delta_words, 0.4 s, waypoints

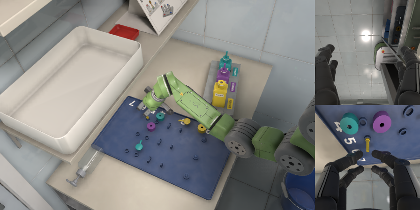R -111 949 776, -39 86 31, -62 0 -78, 16, tips 18 -16 147, 18 16 147, -18 16 147, -18 -16 147. L -259 910 108, 0 100 0, 51 0 86, 126, tips 18 74 147, 18 -74 147, -18 -74 147, -18 74 147. Base. Camera 1873, -5 77 64, 100 7 0

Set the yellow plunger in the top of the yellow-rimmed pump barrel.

R left 13 down 25 away 9 close 1t500500500i500500500m500501500r500500500 L right 0 tipaway 0 B500500500
